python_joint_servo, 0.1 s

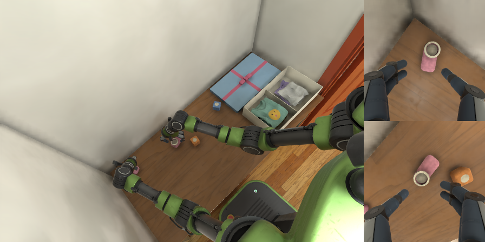R joints -27 33 62 21 -60 147, 642 98 103, 0 0 -100, -57 -82 1, 64, tips 0 -41 145, 12 40 147, -12 40 147. L joints 20 26 69 38 -74 89, 692 383 92, 28 16 -95, 49 -87 0, 69, tips 0 44 146, 12 -43 147, -12 -43 147. Torso joints 647. Base. Camera 166 241 1257, 41 -20 -89, -67 -73 -15
right.servo_j([-0.465, 0.582, 1.075, 0.361, -1.054, 2.558])
right.gripper.move(0.064)
right.move_thumb(0.000, -0.041, 0.145)
right.move_index(0.012, 0.040, 0.147)
right.move_middle(-0.012, 0.040, 0.147)
left.servo_j([0.349, 0.459, 1.210, 0.663, -1.287, 1.550])
left.gripper.move(0.069)
left.move_thumb(0.000, 0.044, 0.146)
left.move_index(0.012, -0.043, 0.147)
left.move_middle(-0.012, -0.043, 0.147)
torso.move(0.647)
base.move(0.000, 0.000, 0.000)

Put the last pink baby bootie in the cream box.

right.servo_j([-0.460, 0.625, 0.948, 0.364, -0.980, 2.538])
right.move_index(0.012, 0.040, 0.146)
left.servo_j([0.343, 0.562, 0.986, 0.702, -1.254, 1.435])
left.gripper.move(0.070)
